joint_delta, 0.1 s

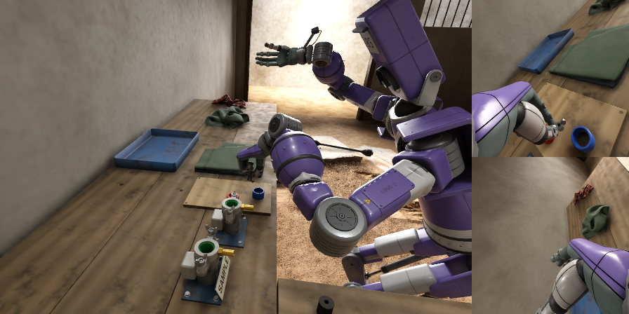R joints 130 53 -58 120 -147 85 -6, 609 -203 453, 89 44 15, 46 -80 -39, 96, tips 15 -12 123, 21 106 124, 4 106 125, -13 107 122. L joints 94 50 -49 120 56 -86 41, 534 155 94, 0 0 -100, -96 28 0, 0, tips 15 -40 124, 16 -54 125, 6 -45 64, -10 -42 57. Torso joints 301. Base. Camera 343 879 520, 29 -86 -43, -94 -33 3

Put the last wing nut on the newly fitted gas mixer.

R498501499501499500501500 L520496494515432386679501t502488496i502512496m500500500r500499499 T501
